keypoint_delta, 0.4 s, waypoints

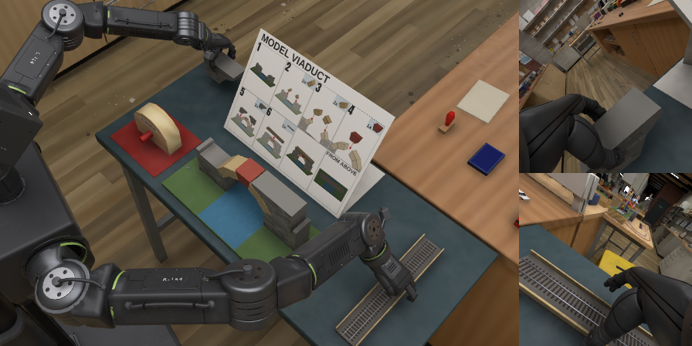R 288 1126 491, 12 99 12, 71 0 -70, 80, tips 12 -7 104, 20 86 105, 5 86 105, -9 34 55, -18 32 50. L -118 1090 1145, 0 100 0, -72 0 -69, 45, tips 13 -10 105, 20 -67 105, 5 -67 105, -8 -35 47, -19 -35 43. Base. Camera 1177, -1 82 57, 100 1 0

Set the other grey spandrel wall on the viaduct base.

R500500500503500496496500503t500500500i500500500m500500499l500500499 L496494496511500509489500489t501477496i499511498m500511497r500499499l500500500 B500500500
